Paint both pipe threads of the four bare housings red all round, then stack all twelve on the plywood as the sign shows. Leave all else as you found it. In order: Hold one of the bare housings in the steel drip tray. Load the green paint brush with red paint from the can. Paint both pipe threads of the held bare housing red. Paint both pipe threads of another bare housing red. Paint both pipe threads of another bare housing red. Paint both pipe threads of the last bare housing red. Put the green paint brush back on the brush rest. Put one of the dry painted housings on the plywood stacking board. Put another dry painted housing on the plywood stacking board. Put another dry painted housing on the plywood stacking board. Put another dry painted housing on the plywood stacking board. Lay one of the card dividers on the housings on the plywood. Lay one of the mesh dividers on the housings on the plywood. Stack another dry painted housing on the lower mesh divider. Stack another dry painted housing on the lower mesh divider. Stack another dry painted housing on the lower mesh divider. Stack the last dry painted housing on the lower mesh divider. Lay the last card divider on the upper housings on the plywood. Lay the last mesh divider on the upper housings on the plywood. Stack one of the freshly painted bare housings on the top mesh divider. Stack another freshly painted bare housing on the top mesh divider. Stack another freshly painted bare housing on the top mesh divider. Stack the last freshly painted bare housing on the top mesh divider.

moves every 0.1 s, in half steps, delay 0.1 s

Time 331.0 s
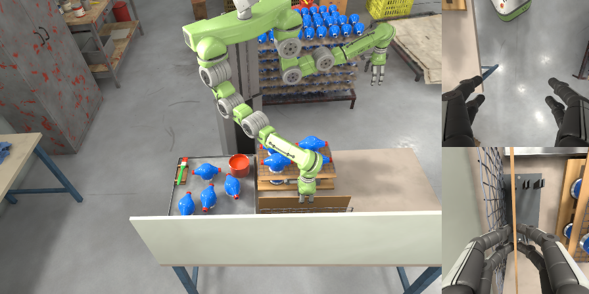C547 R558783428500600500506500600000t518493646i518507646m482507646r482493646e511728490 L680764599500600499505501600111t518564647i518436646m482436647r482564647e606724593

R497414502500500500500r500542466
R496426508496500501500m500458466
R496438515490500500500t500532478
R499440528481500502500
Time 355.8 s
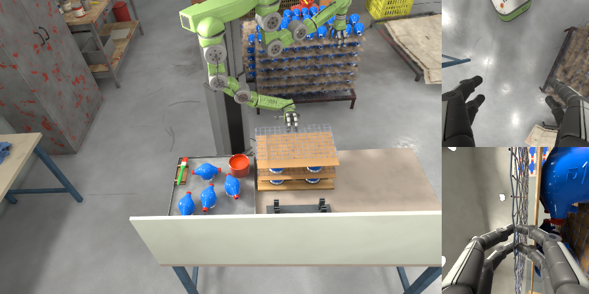C547 R563790540495476403499597476000t518493645i518508645m482509645r482494646e499768596 L657764700500600499480501598111t518564647i518436646m482436647r482564647e588725675

hold
R497506500497500500500
R497516500
R497522500
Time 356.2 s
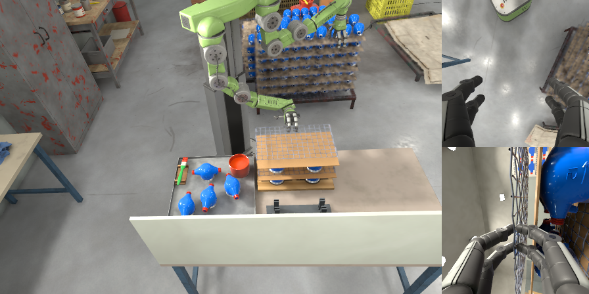C547 R563791540495476403499597476000t518493645i518508645m482509645r482494646e500768596 L657764700500600499480501598111t518564647i518436646m482436647r482564647e588725675

R497524500497500500500
R496520501
R496514501
R497506500
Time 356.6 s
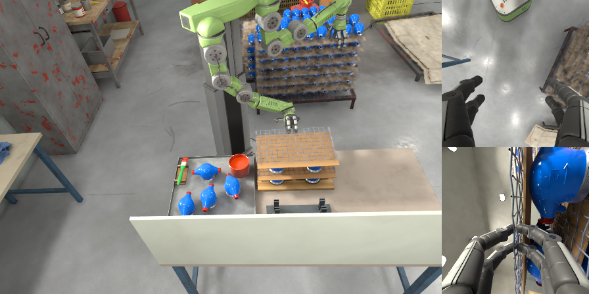C547 R563796540495475403499597475000t518493645i518508645m482509645r482494646e503768596 L657764700500600499480501598111t518564647i518436646m482436647r482564647e588725675

hold
R497498500
hold
R497498502500500500500t500525484i500467479m500469482r500537472
